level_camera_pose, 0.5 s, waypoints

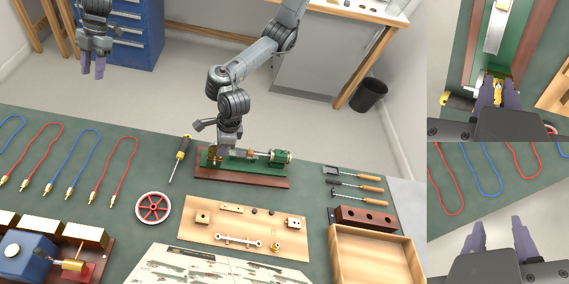R -315 567 674, -16 91 -39, -92 0 39, 40. L 113 669 482, 0 100 0, 4 0 -100, 15. Base. Camera 768, 10 79 60, 99 -13 0
R421642418484591461408500539040 L528667371500600500504500400015 B500500500

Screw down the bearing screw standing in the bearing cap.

L528667370500600500551500414000
